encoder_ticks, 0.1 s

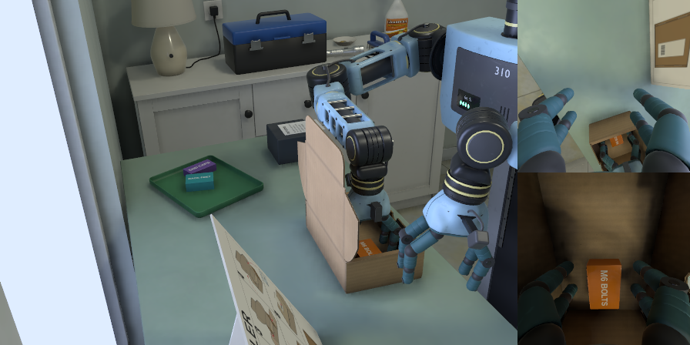R joints 80 8 -88 85 -100 89 88, 443 43 26, 0 0 -100, -98 21 0, 80, tips 19 -48 131, 19 47 131, -19 48 131, -19 -48 131. L joints 100 66 -91 109 -87 86 16, 483 276 140, 16 -8 -98, 88 -45 18, 80, tips 19 48 131, 19 -48 131, -19 -48 131, -19 47 131. Torso joints 614. Base. Camera 978 758 661, -36 -81 -46, -90 43 -6
2958,2141,1045,3011,908,3064,3055,80,19,-48,131,19,47,131,-19,48,131,-19,-48,131,3181,2804,1009,3287,1060,3026,2225,80,19,48,131,19,-48,131,-19,-48,131,-19,47,131,614,0,0,2048

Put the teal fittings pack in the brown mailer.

2984,2143,1068,3029,932,3095,3067,80,19,-49,131,19,48,131,-19,48,131,-19,-48,131,3182,2805,1010,3287,1060,3026,2225,80,19,47,131,19,-48,131,-19,-48,131,-19,47,131,614,0,0,2048
